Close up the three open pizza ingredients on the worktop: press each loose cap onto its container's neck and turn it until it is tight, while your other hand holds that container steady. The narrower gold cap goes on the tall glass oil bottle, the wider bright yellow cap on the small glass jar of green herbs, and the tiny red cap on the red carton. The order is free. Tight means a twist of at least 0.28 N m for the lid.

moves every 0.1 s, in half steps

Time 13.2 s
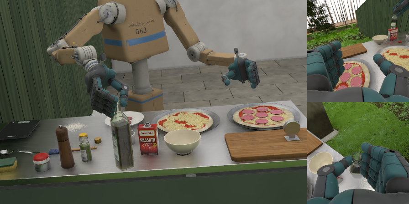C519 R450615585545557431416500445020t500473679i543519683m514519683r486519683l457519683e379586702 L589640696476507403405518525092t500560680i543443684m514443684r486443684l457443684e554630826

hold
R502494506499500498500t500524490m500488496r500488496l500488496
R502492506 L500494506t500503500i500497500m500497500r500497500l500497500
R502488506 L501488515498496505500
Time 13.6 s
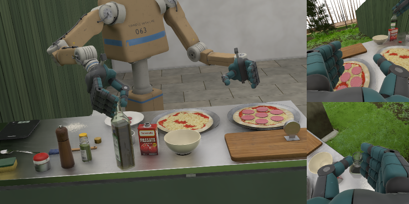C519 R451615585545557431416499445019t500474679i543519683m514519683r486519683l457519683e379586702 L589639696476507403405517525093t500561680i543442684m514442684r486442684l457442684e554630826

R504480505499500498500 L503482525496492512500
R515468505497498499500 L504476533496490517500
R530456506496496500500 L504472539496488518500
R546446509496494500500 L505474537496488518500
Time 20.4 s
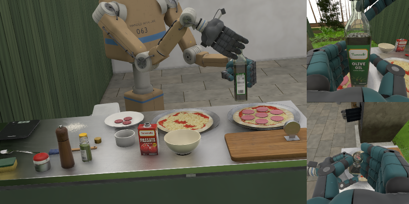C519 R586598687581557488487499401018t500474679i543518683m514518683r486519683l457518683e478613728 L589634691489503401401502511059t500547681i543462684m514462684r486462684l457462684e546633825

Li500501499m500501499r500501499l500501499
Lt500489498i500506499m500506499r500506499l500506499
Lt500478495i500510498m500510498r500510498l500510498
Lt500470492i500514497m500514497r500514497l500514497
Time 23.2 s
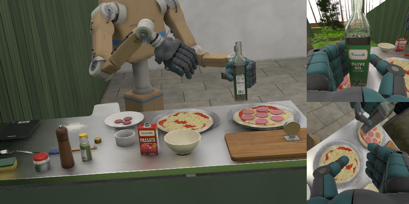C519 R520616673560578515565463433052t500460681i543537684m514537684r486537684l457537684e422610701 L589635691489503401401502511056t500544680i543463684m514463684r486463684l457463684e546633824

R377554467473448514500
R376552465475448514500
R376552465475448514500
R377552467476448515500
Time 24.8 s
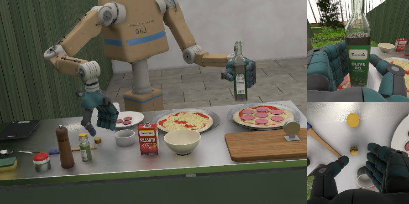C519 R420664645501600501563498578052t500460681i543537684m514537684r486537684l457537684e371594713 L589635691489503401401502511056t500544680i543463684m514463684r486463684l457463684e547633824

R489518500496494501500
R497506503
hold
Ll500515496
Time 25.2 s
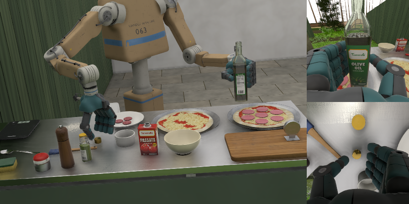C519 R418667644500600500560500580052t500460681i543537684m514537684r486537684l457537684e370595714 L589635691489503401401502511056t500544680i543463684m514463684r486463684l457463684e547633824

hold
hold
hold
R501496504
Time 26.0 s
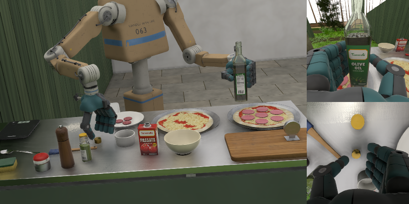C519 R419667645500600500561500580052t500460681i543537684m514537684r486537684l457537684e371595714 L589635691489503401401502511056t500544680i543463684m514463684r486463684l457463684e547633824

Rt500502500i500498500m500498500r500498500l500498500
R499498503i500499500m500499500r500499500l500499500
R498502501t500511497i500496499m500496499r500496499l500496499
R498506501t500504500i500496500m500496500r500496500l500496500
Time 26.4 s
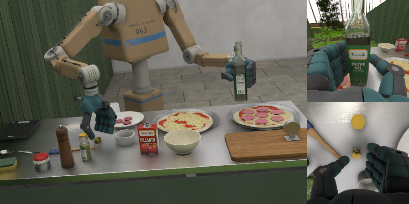C519 R419668644500600500561500580048t500462680i543536683m514536683r486536683l457536683e371596714 L589635691489503401401502511056t500544680i543463684m514463684r486463684l457463684e547633824

R498506501501500502500t500509498i500496499m500496499r500496499l500496499
R499506503t500499500i500499500m500499500r500499500l500499500
R499506503i500499500m500499500r500499500l500499500
R496506501
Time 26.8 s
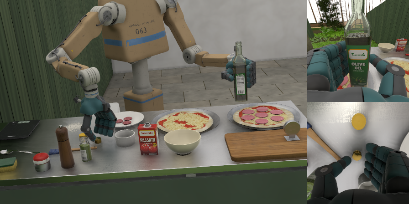C519 R418670644500600501561500580040t500466680i543532683m514532683r486532683l457532683e373598714 L589635691489503401401502511056t500544680i543463684m514463684r486463684l457463684e547633824

R499504503t500498501
R500506504
R500506504
R500506504
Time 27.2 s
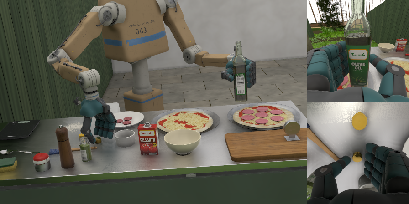C519 R418672644500600500561500580042t500464680i543532683m514532683r486532683l457532683e373600715 L589635691489503401401502511056t500544680i543463684m514463684r486463684l457463684e547633824

R499506503
R499506503
R499506503
R500506504
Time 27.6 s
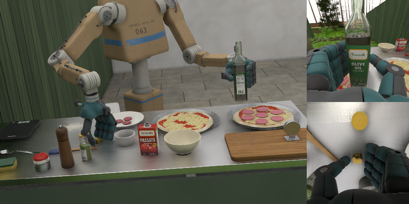C519 R418675644499600500561500580042t500464680i543532683m514532683r486532683l457532683e374601715 L589635691489503401401502511056t500544680i543463684m514463684r486463684l457463684e547633824

R500496504 L500496504
hold
hold
hold
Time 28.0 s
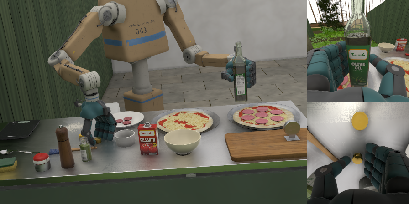C519 R418675644499600500561500580042t500464680i543532683m514532683r486532683l457532683e374601715 L589635691489503401401502511056t500544680i543463684m514463684r486463684l457463684e547633824

hold
hold
R500496506t500502500i500499500m500499500r500499500l500499500
R498496507t500505500i500496500m500496500r500496500l500496500
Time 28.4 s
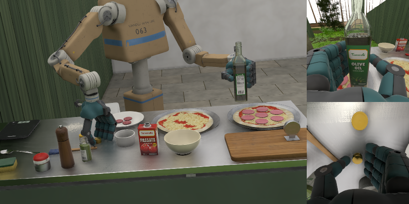C519 R418675644499600500561500580042t500464680i543532683m514532683r486532683l457532683e374601715 L589635691489503401401502511056t500544680i543463684m514463684r486463684l457463684e547633824

hold
Rt500505500i500496500m500496500r500496500l500496500
Rt500505500i500496500m500496500r500496500l500496500
Rt500505500i500496500m500496500r500496500l500496500
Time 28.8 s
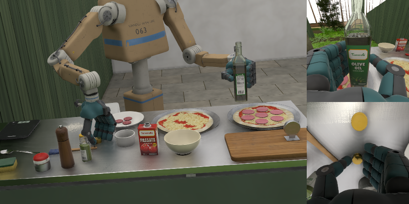C519 R418675644499600500561500580033t500468680i543528683m514528683r486528683l457528683e374601715 L589635691489503401401502511056t500544680i543463684m514463684r486463684l457463684e547633824

Rt500505500i500496500m500496500r500496500l500496500
Rt500505500i500496500m500496500r500496500l500496500
Rt500501500i500496500m500501500r500496500l500496500
Ri500496500r500496500l500496500
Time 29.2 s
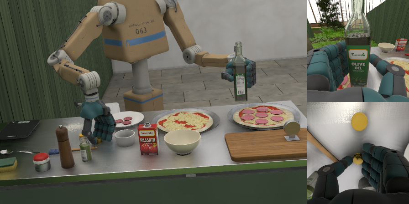C519 R418675644499600500561500580026t500471681i543523683m514523683r486523683l457523683e374601715 L589635691489503401401502511056t500544680i543463684m514463684r486463684l457463684e547633824

Ri500496500r500496500l500496500
Ri500495500r500495500l500495500
Rm500503500
Ri500495500r500495500l500495500
Ri500495500r500495500l500495500
Ri500494500r500494500l500494500
R499496503t500501500
R499492503i500494500r500494500l500494500 L499492503499500498500
R499484503i500493499r500493499l500493499 L499490503497500497500
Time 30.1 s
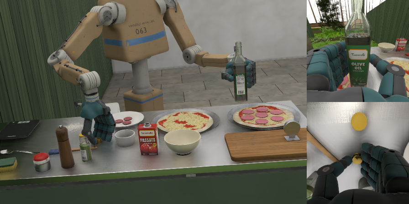C519 R418675644500600500561500580025t500470681i543520684m514520684r486520684l457520684e374601715 L589635691489503401401503511056t500544680i543463684m514463684r486463684l457463684e547633824

R506470504499498498500 L499488503496502495500
R516458503499496498500t500502499i500493499r500493499l500493499 L501486502495502493500
R539442501500492496500 L501486502495502491500
R561428498501486491500 L501488502495502491500
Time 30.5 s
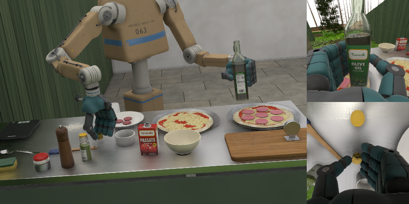C519 R421669644501600500559499581025t500468681i543519684m514519684r486519684l457519684e373597713 L589634691489501401401507511056t500544680i543463684m514463684r486463684l457463684e547633824

R585416498500480489500t500502499 L501486502495502493500
R601410501501478487500 L498486501
R611408506503474484500i500497499r500497499l500497499 L497490503497500499500
R612412507502472482500t500505499i500498499m500498499r500498499l500498499
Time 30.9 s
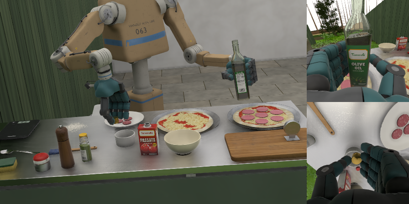C519 R440651643510600502546494589025t500467681i543518684m514518684r486518684l457518684e382595705 L589633690488499401401512512056t500544680i543463684m514463684r486463684l457463684e548632824

R614416509503472480500t500506498i500497499r500497499l500497499
R619420509504470477500 L499492503
R622428508504470477500
R625434509504472477500t500505499
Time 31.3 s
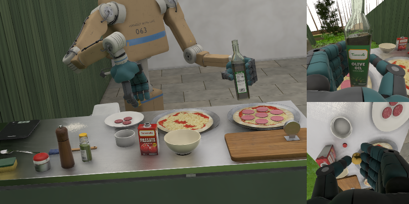C519 R466634644523597508523486596024t500468680i543518684m514518684r486518684l457518684e400596697 L589633690488499401401512512056t500544680i543463684m514463684r486463684l457463684e548632823

R629436508504472475500
R629440508502472476500
R631440507501472478500
R630440505499474479500
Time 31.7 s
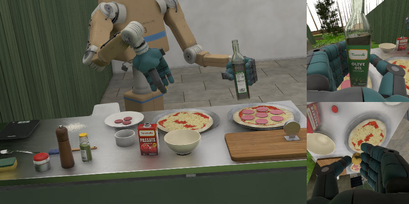C519 R495621645537591518499481598024t500468680i543518684m514518684r486518684l457518684e424594691 L589633690488499401401512512056t500544680i543463684m514463684r486463684l457463684e547632824

R626436506496476482500 L498494505500502500500
R625432509493476486500
R623428514488474490500
R621424521485474493500
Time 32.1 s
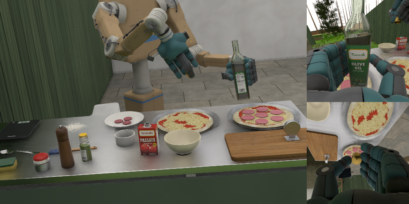C519 R527605646543587524474486595024t500468681i543518684m514518684r486518684l457518684e451583690 L589633690487499401402512513056t500544680i543463684m514463684r486463684l457463684e548632824

R616420531480474497500
R613418541477474500500 Lt500473494l500516496
R606424556476474505500
R604430572474474510500
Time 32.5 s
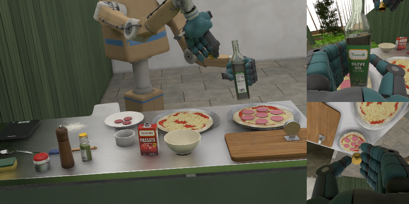C519 R552589654538590521454499589024t500468681i543518684m514518684r486518684l457518684e474565696 L589633690487499401402512513056t500544680i543463684m514463684r486463684l457463684e547633824

R599442589473474512500
R592456604473474514500 L500492504
R585470618474474516500
R573482622476474515500
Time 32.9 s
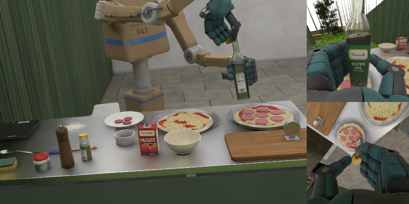C519 R574580675524597509436509576024t500468681i543518684m514518684r486518684l457518684e495552712 L589633690487499401402512513056t500545680i543463684m514463684r486463684l457463684e547633824

R560490614480478514500
R546494600483482511500
R527498573488486507500
R511500547491490505500
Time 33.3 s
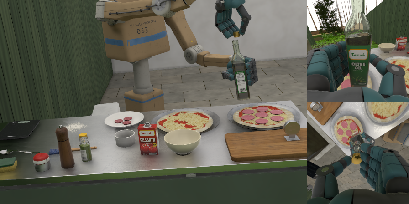C519 R586579694514599499425511565024t500468681i543518684m514518684r486518684l457518684e506546727 L590633691487498401402512513056t500545680i543463684m514463684r486463684l457463684e547632824

R498498522
hold
hold
R485500499
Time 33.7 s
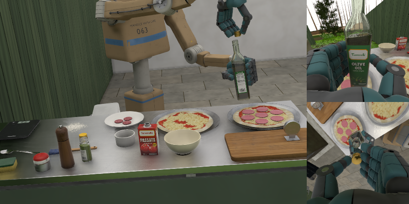C519 R587579698512599497423512563024t500468681i543518684m514518684r486518684l457518684e507545730 L589633690487499401402512513056t500545680i543463684m514463684r486463684l457463684e547632823

R482500498
R478502491
R474504482
R473508478
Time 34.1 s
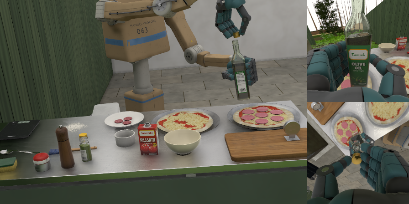C519 R585580695513599497423512563024t500468681i543518684m514518684r486518684l457518684e506548727 L590633691487499401402512513056t500545680i543463684m514463684r486463684l457463684e548632824

R475506479
R477508485
R482506492
R486506497
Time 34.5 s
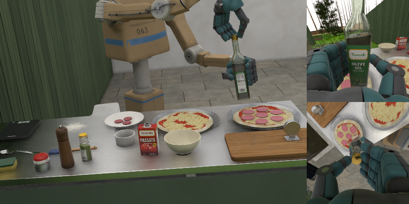C519 R582582690513599497423512563024t500468681i543518684m514518684r486518684l457518684e504551724 L589633690487499401402512513056t500545680i543463684m514463684r486463684l457463684e548632824

R489504500
hold
hold
hold
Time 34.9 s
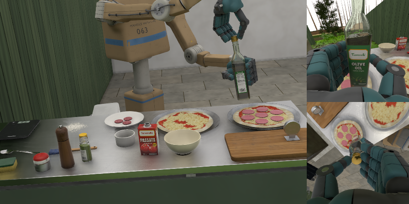C519 R582583690513599497423512563024t500468681i543518684m514518684r486518684l457518684e504552724 L590633691487499401402512513056t500545680i543463684m514463684r486463684l457463684e548632824

R491500503
R493504503
R493508505
R493508505
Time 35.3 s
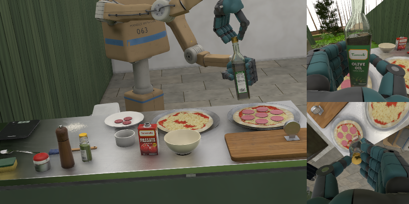C519 R582584690513599497423512563024t500468681i543518684m514518684r486518684l457518684e504552724 L590633691487499401402512513056t500545680i543463684m514463684r486463684l457463684e548632824

R491508503
R491508503
R493510505
R493510505
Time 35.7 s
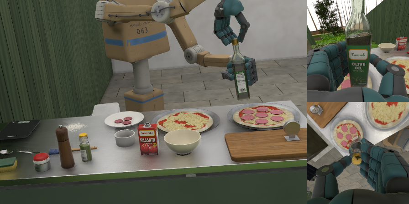C519 R583587690513599497423512563024t500468681i543518684m514518684r486518684l457518684e504554724 L590633691487499401402512513056t500545680i543463684m514463684r486463684l457463684e548632824

R493508503
R493510503
R489494504 L496492501
hold
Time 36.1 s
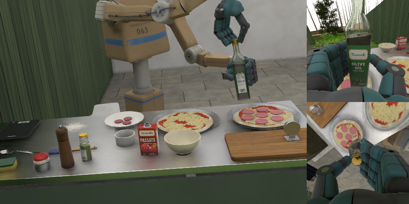C519 R583587690513599497423512563024t500468681i543518684m514518684r486518684l457518684e504554724 L590633691487498401402512513056t500545680i543463684m514463684r486463684l457464684e548632824

hold
L494496502
hold
hold
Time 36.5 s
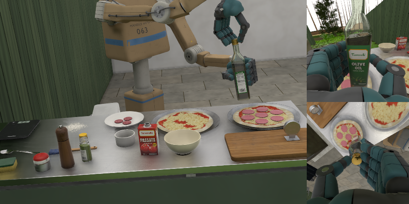C519 R583587690513599497423512563024t500468681i543518684m514518684r486518684l457518684e504554724 L590633691487498401402512513056t500545680i543463684m514463684r486463684l457464684e548632824

R493498503t500503500i500499500r500499500l500499500
Rt500501500i500499500m500499500r500499500l500499500
R491498505t500499500i500501500m500501500r500501500l500501500
Rt500498500i500502500m500502500r500502500l500502500 Ll500516495
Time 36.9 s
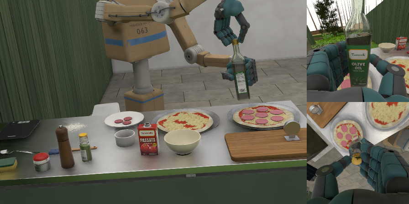C519 R583587690513599497423512563026t500467681i543519684m514519684r486519684l457519684e504554724 L590633691487499401402512513056t500545680i543463684m514463684r486463684l457464684e548632824

R493500503t500498500i500503500m500503500r500503500l500503500
Rt500497500i500503500m500503500r500503500l500503500
R494500502i500503500m500503500r500503500l500503500
R494502502t500499500
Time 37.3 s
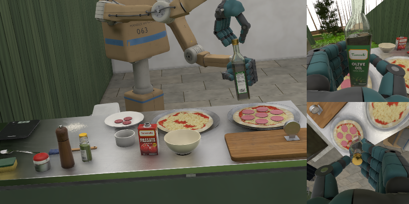C519 R583588689513599497423512563032t500465681i543522684m514522684r486522684l457522684e504554725 L590633691487499401402512513056t500545680i543464684m514464684r486464684l457464684e547632824

Rt500502500
Rt500503500
Rt500504500
hold
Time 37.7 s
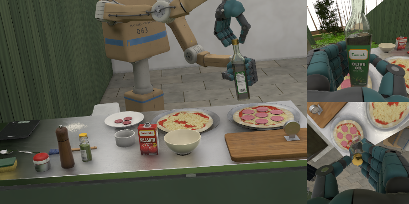C519 R583588689513599497423512563030t500467681i543523684m514523684r486523684l457523684e504553725 L590633691487499401402512513056t500545680i543464684m514464684r486464684l457464684e547632824

Rt500504499i500496499m500496499r500496499l500496499
Rt500506500i500494500m500494500r500494500l500494500
R491500503t500506500m500499500 L496492501
R491500503t500501500i500495500r500495500l500495500
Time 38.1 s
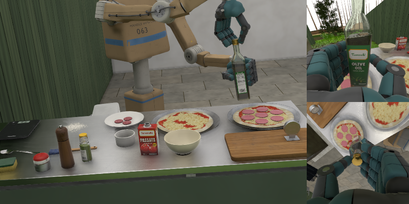C519 R583588689513599497423512563024t500470681i543520684m514520684r486520684l457520684e504554725 L590633691487499401401511513056t500545680i543464684m514464684r486464684l457464684e548632824

Ri500493499r500493499l500493499
Rt500500499
Ri500493499r500493499l500493499
hold
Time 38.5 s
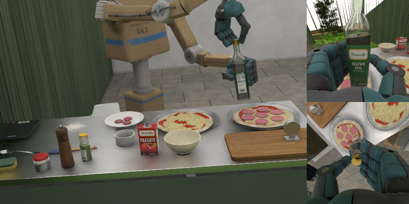C519 R583588689513599497423512563024t500467681i543517684m514517684r486517684l457517684e504554725 L590633691487499401401511513056t500545680i543464684m514464684r486464684l457464684e548632824

Ri500494499r500494499l500494499
Rt500502499i500494499r500494499l500494499
Ri500494499r500497499l500494499
Rt500502499i500494499r500498499
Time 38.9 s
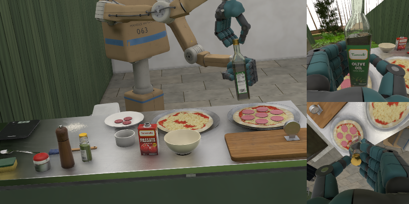C519 R583588689512599497423512563024t500466681i543517684m514517684r486517684l457517684e504554725 L590633691487499401401511513056t500545680i543464684m514463684r486464684l457464684e548632824

Rt500501499l500494499
R491498503500504500500t500507498i500496499m500496499r500496499l500496499
R491498505504522499500t500518495i500492497m500492497r500492497l500492497
R491498505506546498500t500528490i500488495m500488495r500488495l500488495
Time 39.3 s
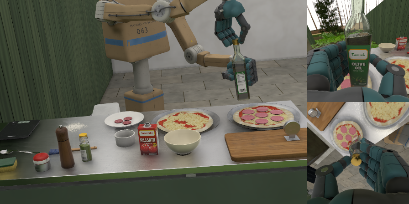C519 R583588689512599497431510572022t500468680i543516684m514516684r486516684l457516684e504553725 L590633691487499401401511513056t500545680i543464684m514464684r486464684l457464684e548632824

R493500505509576497500t500529489i500487495m500487495r500487495l500487495
R495500504511598496500
R494498502513608495500m500487495
R493498503513610495500t500527490
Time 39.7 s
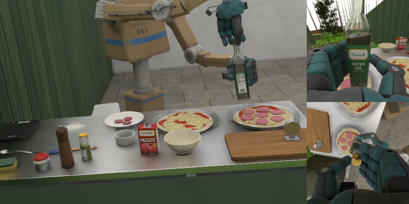C519 R584588690512599497487504599021t500469680i543516684m514516684r486515684l457515684e504552725 L590633691487499401401511513056t500545680i543464684m514464684r486464684l457464684e548632824

R493498503513610495500
R492498501513608495500
R492498501514610497500
R492500501514610497500
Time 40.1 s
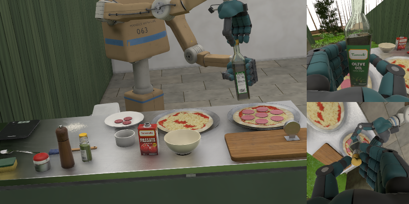C519 R585588689512599498573493568021t500469680i543515684m514516684r486515684l457515684e505550725 L590633691487499401401511513056t500545680i543464684m514464684r486464684l457464684e548632824

R490498502511610496500
R488500502511608496500
R488500502514608497500
R486500503514608497500
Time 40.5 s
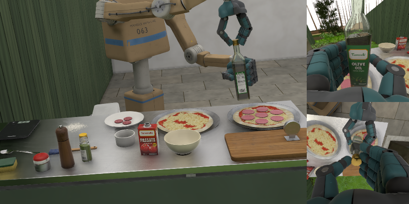C519 R585588688512599498599488492021t500469680i543515684m514516684r486515684l457515684e505549725 L590633691487499401401511513056t500545680i543464684m514464684r486464684l457464684e548632824

R484498504513610495500
R484500504513610495500
R486500503514608497500
R487500505514608497500
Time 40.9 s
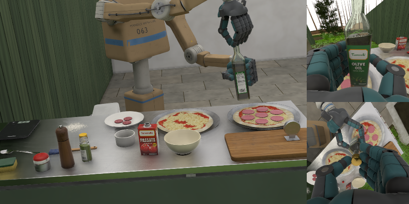C519 R584589688512599497560490420021t500469680i543515684m514516684r486515684l457515684e504550725 L590633691487499401401511513056t500545680i543464684m514464684r486464684l457464684e548632824

R487500505512600498500
R486500507510588498500
R488498507506554498500
hold
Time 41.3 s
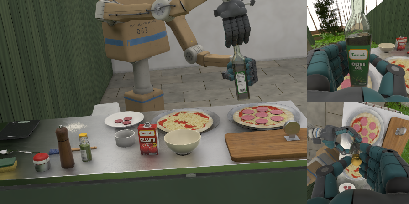C519 R584589688512599497511495401021t500469680i543515684m514516684r486515684l457515684e504551725 L590633691487499401401511513056t500545680i543464684m514464684r486464684l457464684e548632824

hold
hold
R488498507502512499500t500522493i500490496m500489496r500489496l500490496
R487500505504526499500t500519494i500491496m500490496r500491496l500491496
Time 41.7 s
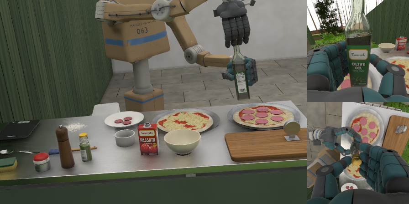C519 R584589688512599497505496400021t500469680i543515684m514516684r486515684l457515684e504552725 L590633691487499401401511513056t500545680i543464684m514464684r486464684l457464684e548632824

R487500505506532498500
R489498504506532498500t500520493r500490496
R489498506504530499500t500523492i500489496m500488496r500489496l500489496
R489498506504528499500t500522493m500489496 Ll500517494
